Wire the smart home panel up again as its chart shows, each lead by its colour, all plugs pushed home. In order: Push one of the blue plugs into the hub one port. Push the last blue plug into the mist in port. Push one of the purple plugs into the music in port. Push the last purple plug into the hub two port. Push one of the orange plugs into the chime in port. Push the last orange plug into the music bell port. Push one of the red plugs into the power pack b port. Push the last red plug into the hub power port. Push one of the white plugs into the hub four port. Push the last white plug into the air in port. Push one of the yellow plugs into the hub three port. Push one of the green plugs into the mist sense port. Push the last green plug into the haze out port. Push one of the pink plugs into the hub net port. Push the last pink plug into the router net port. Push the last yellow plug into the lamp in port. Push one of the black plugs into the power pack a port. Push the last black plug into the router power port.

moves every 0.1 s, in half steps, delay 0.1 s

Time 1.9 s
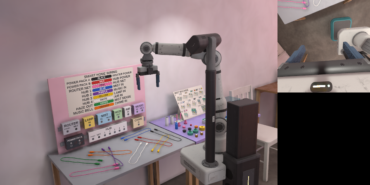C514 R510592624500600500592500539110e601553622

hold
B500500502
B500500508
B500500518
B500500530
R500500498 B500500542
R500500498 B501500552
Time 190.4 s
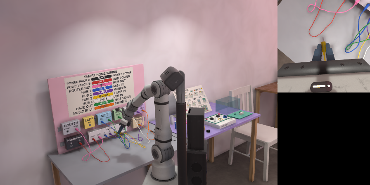C514 R448687691452587513527500596011e527592620

R408488528500540502500
R410492534500538502500
R410496542502538502500
R407498552502540502500
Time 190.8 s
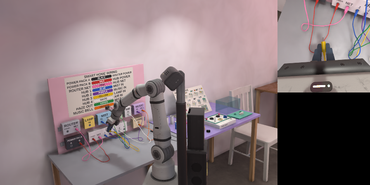C514 R429685698457587526553500585011e517593628

R404500564500540500500
R405504578500540500500
R407508588502536502500
R418512591502530502500
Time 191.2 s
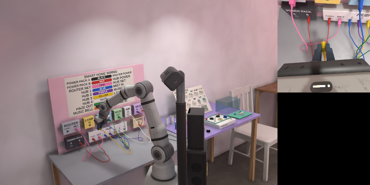C514 R410686714466587537574500567011e498599641

R428514589500520500500
R444514572500510500500
R465510548502504502500
R485504523
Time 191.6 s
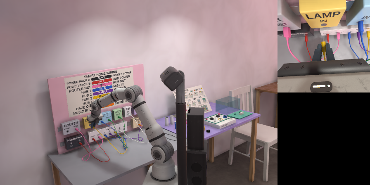C514 R398689728470587540580500560011e485607651

R497500508
hold
hold
R497500508
R493500516500502500500
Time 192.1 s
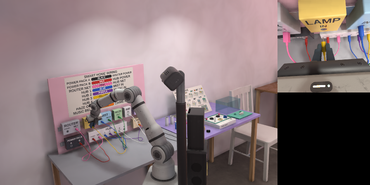C514 R397689730470586541580500560011e484608652

R491500521
R491500519
R491500517
R493500512
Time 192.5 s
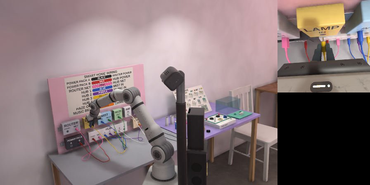C514 R395689734470586541581500559011e482610655

R493500510
R493500508
R493500510
R493500512
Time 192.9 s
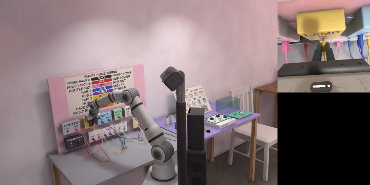C514 R394689736470586541581500559011e481611656

R491500515
R491500513
R489500517
R487500519
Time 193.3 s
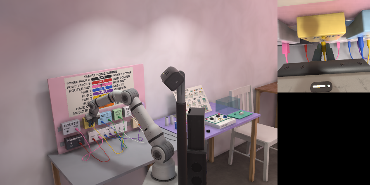C514 R393689737471587540581500559011e479613658

hold
hold
R496500506
R502500500
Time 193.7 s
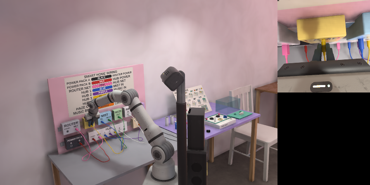C514 R392689737471587540581500559011e479613658

R502500498
hold
hold
R502500498500500500514
hold
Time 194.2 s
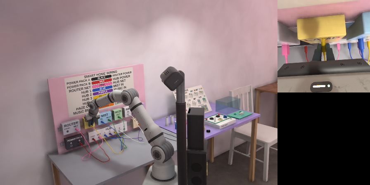C514 R392689737470586541581500559011e480612657

hold
hold
hold
hold
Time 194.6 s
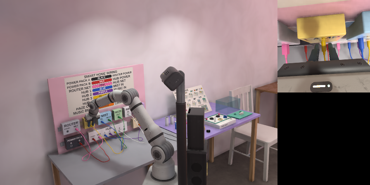C514 R393689737470586541581500559025e480612657

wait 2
R516482493500500500493
R535464486
R573452481
R603458485
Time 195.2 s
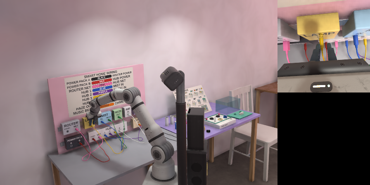C514 R400683735470586541581500559018e487607653

R622466494
R626476502
R627486508498498498500
R627492514
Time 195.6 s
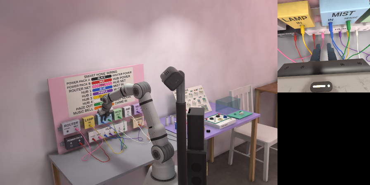C514 R426678734469586541580500560018e503598645

R627496518
R628500522
R626502526
R626504530500498498500
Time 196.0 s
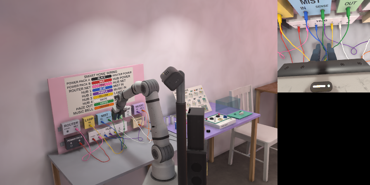C514 R452677739469586541580500560018e515595640

R624508534
R623512536
R619514540498498500500
R619516546
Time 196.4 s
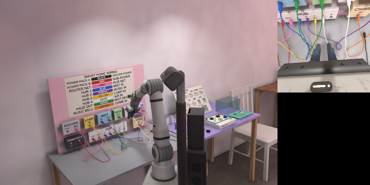C514 R478680746468586540579501562018e521594640

R616520553
R612524557500500498500
R606530563
R603536570
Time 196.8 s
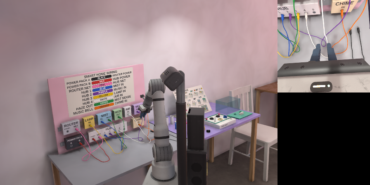C514 R501684757468587539578501562018e525597650

R591544578500500498500
R580550585
R560562592
R540572594502500500500
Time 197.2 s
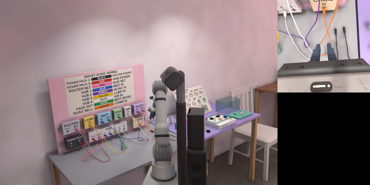C514 R518695775469587538578501562018e531605668

R514582593
R492588589
R473592576
R466592560
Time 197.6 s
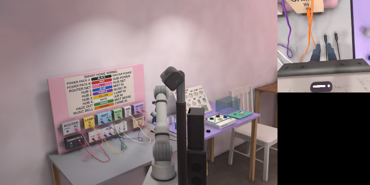C514 R519713793468587538578501563018e532619688

R472576536
R483552517
R490526505
hold
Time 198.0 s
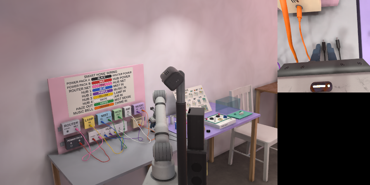C514 R515725798469587539578500562018e531627695

hold
hold
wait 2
R500510502
R500522502
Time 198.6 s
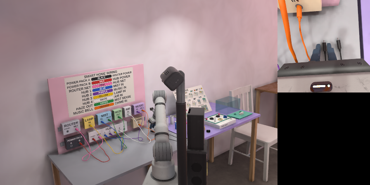C514 R515725798469586539578500562018e530627695

R500530502
R500530500
R500524500
R500520500
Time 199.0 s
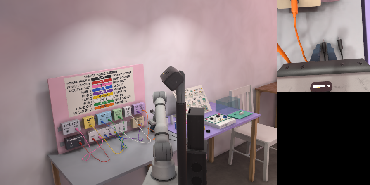C514 R515731798469587539578500563018e530630697

R500514500
R500508500
R500502500
hold
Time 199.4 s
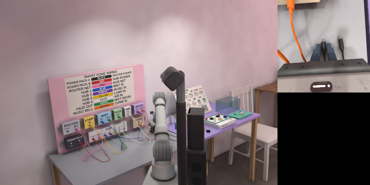C514 R515733798469587539578500562018e531631698

R500500500500498500482
hold
hold
hold
hold
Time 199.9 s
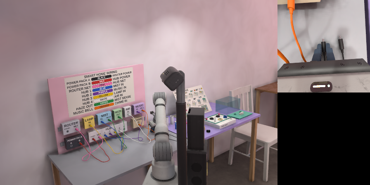C514 R515733798468587539578500563011e531631698

hold
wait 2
R505476492
R515450481
R528418462500502498500
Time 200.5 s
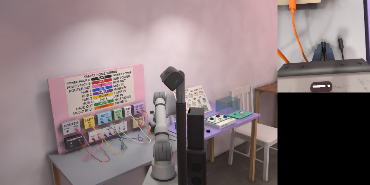C514 R516729796468586539578500563011e531627695

R539400447498500498500
R542390437496500496500
R544392431494500494500
R539396423492500493500
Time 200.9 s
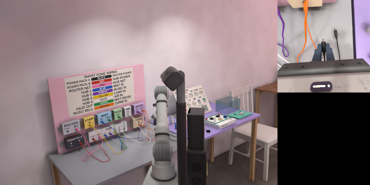C514 R524707784471588538578499563011e533613680

R537398417490500493500
R533402414487500491500
R528404410487500489500
R522406404487500487500
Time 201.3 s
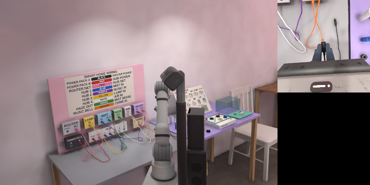C514 R531687766476592531578499562011e533601661

R518408399485500487500
R509412395483500485500
R503416392483500485500
R493422388483498485500
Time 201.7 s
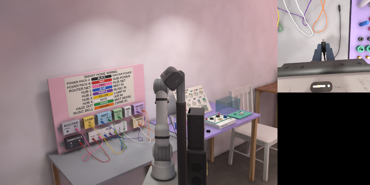C514 R533668745486597522578497562011e530594641

R485426387481498485500
R475432385481500485500
R465438384483500485500
R454446383485500485500
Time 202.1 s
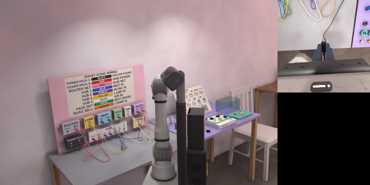C514 R528654721496599511578496563011e527592622

R446452383485500487500
R437460388485500489500
R427466390487498489500
R417476395489498491500
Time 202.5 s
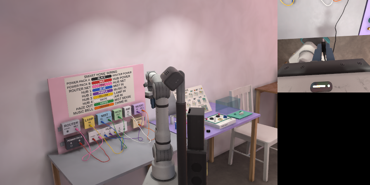C514 R515646698505600502577495564011e530593605

R411484399492500493500
R406494408494500496500
R398500416496498498500
R393508423
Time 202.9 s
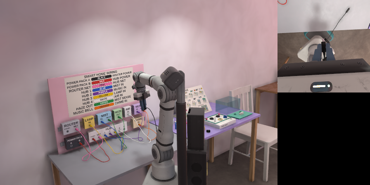C514 R496644678510600499576493564011e539594600

R389514431500500500500
R384520437502500502500
R380526444504500504500
R375534452506500506500
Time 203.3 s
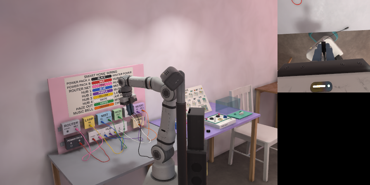C514 R473648665510599501576491564011e541594609

R373540458508500507500
R372544468511498509500
R372548476513498511500
R373554486515500511500
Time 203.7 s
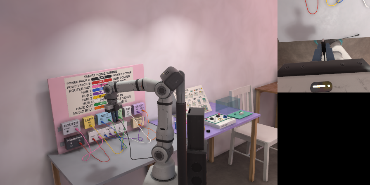C514 R447657659505599509576490564011e530592618

R371558494515500513500
R374562502517498513500
R377564512517498513500
R379568520519500513500
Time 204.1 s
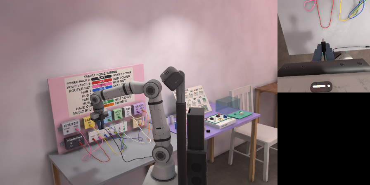C514 R422669659498598521577488563011e511593623

R380570528519500515500
R384572535519500515500
R389574545519498513500
R393576553517498513500
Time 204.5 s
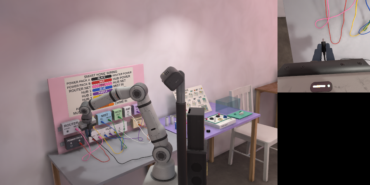C514 R399683667490594533578487561011e491599628

R400578559517500513500
R406576566517500511500
R411578574515500509500
R417578581513500509500
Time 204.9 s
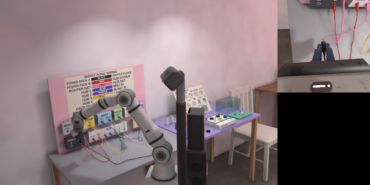C514 R379699680484589543579485559011e471610634

R425580585510500507500
R435576586
R445572584
R462558567502498502500
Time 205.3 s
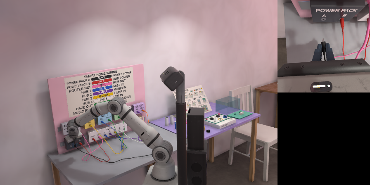C514 R366714698482586547580485558011e457625643

R477540546
R489520523
hold
hold
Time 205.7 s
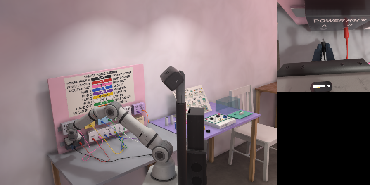C514 R363720704481586548579485559011e453630647

hold
R495500510
R491500521498500500500
R490502525
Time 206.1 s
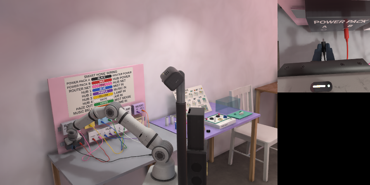C514 R362720706481586547579485559011e453631648

R487500523498500498500
R489500517
R491500515
R493498510
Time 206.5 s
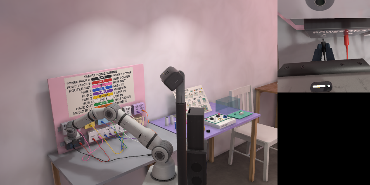C514 R360720710482587546579485559011e451635650

R493500510
R493500510
R491500511
R489500515502500502500
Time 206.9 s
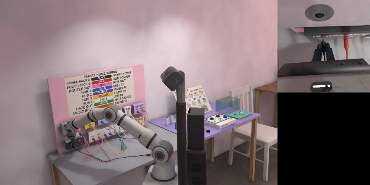C514 R359720711482587546579485559011e450637651

R487500515
R489500515
R493500508
R498498502
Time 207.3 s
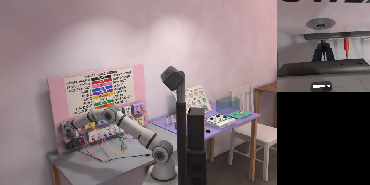C514 R358720712482587546580485559011e449638652

R502498496
R504498494
hold
hold
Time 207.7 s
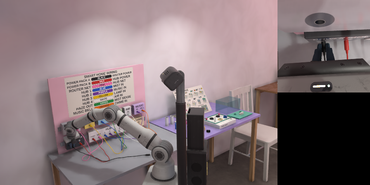C514 R358720712481586547580485559011e450637651

R504498494498500498515
hold
hold
hold
hold
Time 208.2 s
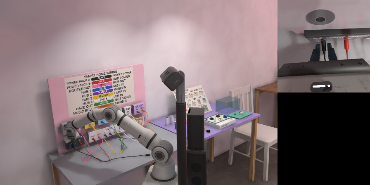C514 R359720711482586547579485559026e450637651

hold
hold
hold
R505478490
R514454475500502500500
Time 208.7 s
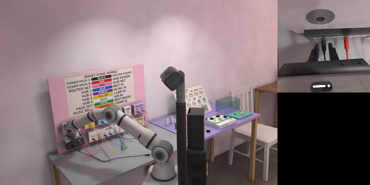C514 R359720711482587547579485559026e450636651

R529422458500508502500
R545408449500516502500
R561402446500524502500
R573406445498530500500
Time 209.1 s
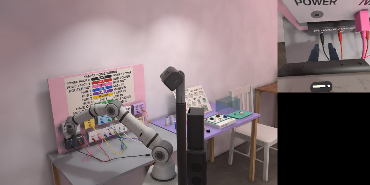C514 R365704703484586548584486553026e459622643

R583412449498536500500
R593418452498540502500
R603428457500542502500
R610434461500544502500
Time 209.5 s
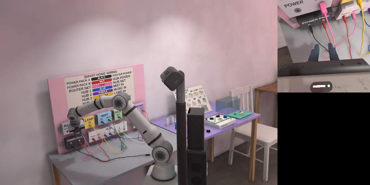C514 R383686692495586550595488530026e474609636

R616444465498548502500
R622452468498550502500
R627460474500552502500
R631468478500554500500
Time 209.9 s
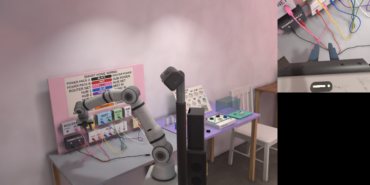C514 R407675685510587549600491497026e490600630

R633476481500556500500
R635486485500556502500
R636496491502556502500
R636504495502558502500
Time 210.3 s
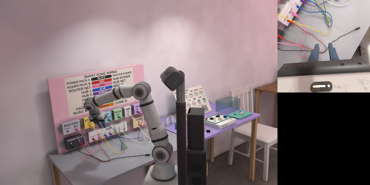C514 R435671681525587542591493460026e506594627

R634514499502558502500
R632524504502556502500
R629534508502556500500
R623544510502554500500
